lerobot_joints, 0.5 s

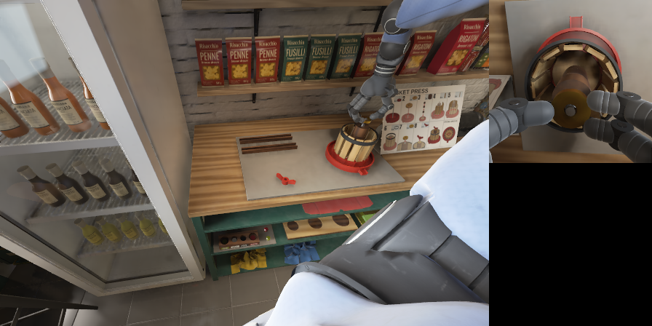R joints 7 129 -35 104 -58 28 38, 421 -861 221, -4 -6 -100, 51 86 -7, 30, tips 0 -28 159, 15 25 160, -15 25 160. Torso joints 617. Base. Camera 121 -57 638, 60 -41 -68, -57 -82 0
{"j1.pos": 7.1, "j2.pos": 128.7, "j3.pos": -35.5, "j4.pos": 103.7, "j5.pos": -58.5, "j6.pos": 28.0, "j7.pos": 38.1, "grip.pos": 20, "thumb_x.pos": 0.0, "thumb_y.pos": -28.0, "thumb_z.pos": 158.9, "index_x.pos": 15.2, "index_y.pos": 25.2, "index_z.pos": 160.0, "middle_x.pos": -15.2, "middle_y.pos": 24.7, "middle_z.pos": 160.0, "t1.pos": 616.7, "forward.pos": 0.0, "left.pos": 0.0, "turn_left.pos": 0.0}

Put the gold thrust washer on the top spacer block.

{"j1.pos": 7.0, "j2.pos": 127.3, "j3.pos": -36.1, "j4.pos": 104.2, "j5.pos": -57.8, "j6.pos": 26.1, "j7.pos": 38.7, "grip.pos": 10, "thumb_x.pos": 0.0, "thumb_y.pos": -17.2, "thumb_z.pos": 154.1, "index_x.pos": 15.2, "index_y.pos": 16.4, "index_z.pos": 156.1, "middle_x.pos": -15.2, "middle_y.pos": 15.9, "middle_z.pos": 156.1, "t1.pos": 616.9, "forward.pos": 0.0, "left.pos": 0.0, "turn_left.pos": 0.0}
